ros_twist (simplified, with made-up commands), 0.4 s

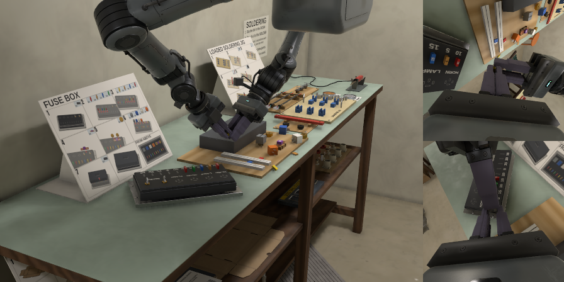R 253 -13 135, 31 64 -71, 90 -43 0, 18. L 264 10 148, -30 -61 -73, -31 -66 68, 5. Base. Camera -436 1377 649, 45 -83 -33, -88 -48 1

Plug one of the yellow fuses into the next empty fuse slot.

right_twist: {linear: {x: 0.000, y: 0.000, z: 0.000}, angular: {x: 0.00, y: 0.00, z: 0.00}}
right_gripper: {position: 0.033}
left_twist: {linear: {x: 0.000, y: 0.000, z: 0.000}, angular: {x: 0.00, y: 0.00, z: 0.00}}
left_gripper: {position: 0.000}
cmd_vel: {linear: {x: 0.000, y: 0.000}, angular: {z: 0.000}}
